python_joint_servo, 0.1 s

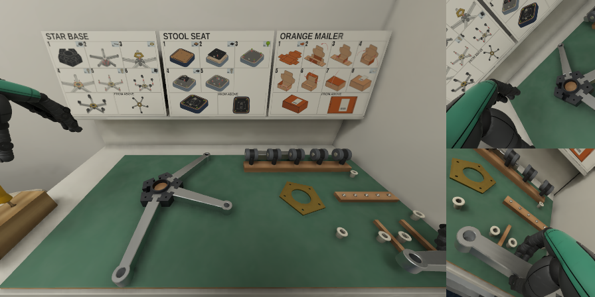R joints 127 135 -103 131 82 -69 -2, 325 -482 81, -1 0 -100, 100 -2 -1, 24, tips 15 27 124, 24 66 125, 7 67 125, -10 41 57, -22 41 52. L joints 134 88 -86 113 96 -86 16, 458 363 285, 0 -1 -100, -98 20 0, 96, tips 15 12 123, 21 -106 124, 4 -106 125, -13 -107 122, -28 -104 102. Torso joints 171. Base. Head 0 20. Camera 193 0 433, 84 0 -54, 0 -100 0
right.servo_j([2.225, 2.357, -1.794, 2.287, 1.429, -1.198, -0.043])
right.gripper.move(0.024)
right.move_thumb(0.015, 0.027, 0.124)
right.move_index(0.024, 0.066, 0.125)
right.move_middle(0.007, 0.067, 0.125)
right.move_ring(-0.010, 0.041, 0.057)
right.move_little(-0.022, 0.041, 0.052)
left.servo_j([2.332, 1.538, -1.500, 1.976, 1.673, -1.499, 0.279])
left.gripper.move(0.096)
left.move_thumb(0.015, 0.012, 0.123)
left.move_index(0.021, -0.106, 0.124)
left.move_middle(0.004, -0.106, 0.125)
left.move_ring(-0.013, -0.107, 0.122)
left.move_little(-0.028, -0.104, 0.102)
torso.move(0.171)
base.move(0.000, 0.000, 0.000)
head.move(0.001, 0.352)

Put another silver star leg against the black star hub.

right.servo_j([2.224, 2.357, -1.788, 2.298, 1.426, -1.202, -0.033])
right.gripper.move(0.010)
right.move_thumb(0.017, 0.046, 0.117)
right.move_index(0.023, 0.055, 0.122)
right.move_middle(0.006, 0.056, 0.121)
right.move_little(-0.021, 0.041, 0.051)
left.servo_j([2.330, 1.546, -1.501, 1.972, 1.675, -1.495, 0.269])
base.move(0.000, 0.006, 0.025)
